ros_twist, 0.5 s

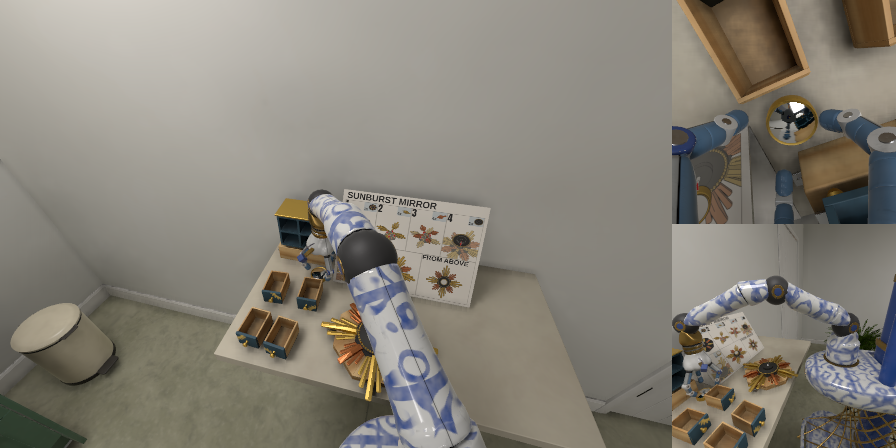R 631 228 46, 0 2 -100, 89 46 1, 74, tips 0 -45 146, 39 22 147, -39 23 147. Base. Camera 26 155 716, 78 4 -63, 5 -100 0

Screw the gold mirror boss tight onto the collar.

twist: {linear: {x: 0.001, y: 0.007, z: -0.014}, angular: {x: -0.01, y: 0.01, z: 0.00}}
gripper: {position: 0.074}
thumb: {thumb_x: 0.000, thumb_y: 0.000, thumb_z: 0.000}
index: {index_x: 0.000, index_y: 0.000, index_z: 0.000}
middle: {middle_x: 0.000, middle_y: 0.000, middle_z: 0.000}
cmd_vel: {linear: {x: 0.000, y: 0.000}, angular: {z: 0.000}}
